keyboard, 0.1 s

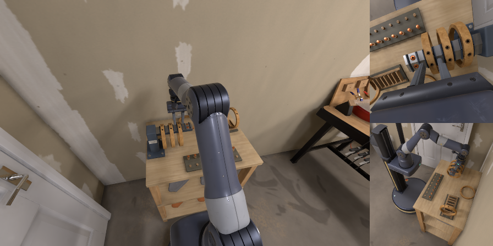R -34 520 570, 3 99 -17, -98 0 -20, 33. Base. Head -10 43. Camera 711, 0 68 73, 100 0 0

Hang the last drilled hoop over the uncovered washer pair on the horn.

> d11 r11 w5 z2
